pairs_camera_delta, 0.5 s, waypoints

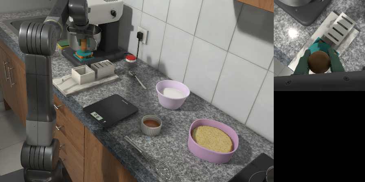R -260 -235 1378, -6 54 84, 99 15 -3, 34. Base. Camera 808, 11 -83 -55

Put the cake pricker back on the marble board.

position x=-7 y=+15 z=+14 rotation rx=+0.0 ry=-0.4 rz=-0.3 grip=-10 | base forward=+0 left=+0 turn_left=+0.0
